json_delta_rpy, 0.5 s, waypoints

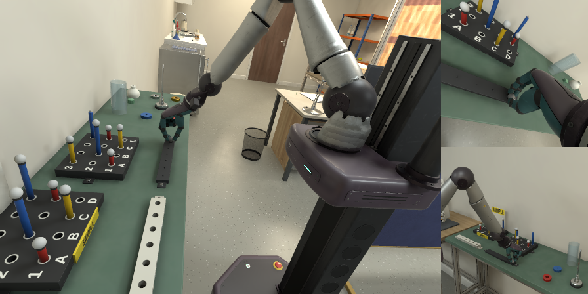R 486 -263 884, 0 0 -100, 98 -21 0, 9, tips 14 33 124, 24 57 126, 7 57 125, -10 40 62, -21 39 56. Base. Camera 455 516 1283, -17 -87 -47, -98 11 15

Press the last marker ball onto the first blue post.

{"arm": {"position": {"x": 49.7, "y": 6.8, "z": 48.0}, "rotation": {"roll": 0.0, "pitch": 0.1, "yaw": 3.0}, "grip": 0.00, "thumb": {"thumb_x": 3.4, "thumb_y": 21.6, "thumb_z": -7.5}, "index": {"index_x": -3.4, "index_y": -13.4, "index_z": -5.3}, "middle": {"middle_x": -0.9, "middle_y": -9.9, "middle_z": -4.9}, "ring": {"ring_x": 0.1, "ring_y": 0.4, "ring_z": -4.3}, "little": {"little_x": -0.3, "little_y": 1.0, "little_z": -3.5}}, "base": {"forward": -0.1, "left": 0.1, "turn_left": 0.0}}
